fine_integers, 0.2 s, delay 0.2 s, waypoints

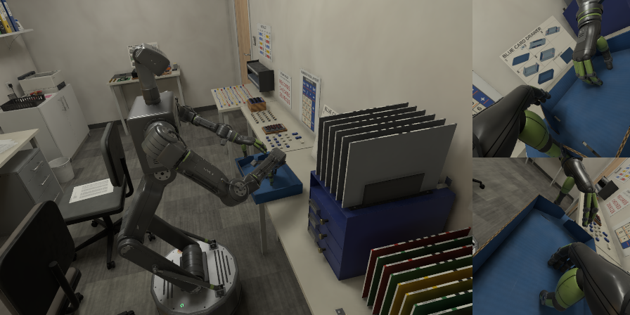R 476 7 17, 0 1 -100, 2 100 1, 49, tips 13 16 124, 21 80 126, 4 80 125, -13 80 121, -27 82 110. L 454 194 62, 37 -18 -91, -82 39 -41, 96, tips 15 13 123, 21 -106 124, 4 -106 125, -12 -107 121, -28 -104 102. Base. Camera 180 -1101 834, 11 86 -50, 98 -19 -10
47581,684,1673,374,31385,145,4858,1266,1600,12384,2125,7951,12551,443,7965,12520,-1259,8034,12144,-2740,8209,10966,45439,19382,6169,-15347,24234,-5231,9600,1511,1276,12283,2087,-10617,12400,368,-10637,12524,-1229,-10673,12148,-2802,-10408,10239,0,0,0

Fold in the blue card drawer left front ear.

47442,497,500,378,31445,181,4527,1367,1989,12390,2079,8006,12584,368,7934,12619,-1256,8039,12140,-2733,8220,10965,46472,14097,6169,-16996,22782,-4933,9600,1547,1288,12290,2081,-10631,12432,371,-10651,12523,-1225,-10671,12150,-2794,-10421,10243,76,-24,-1
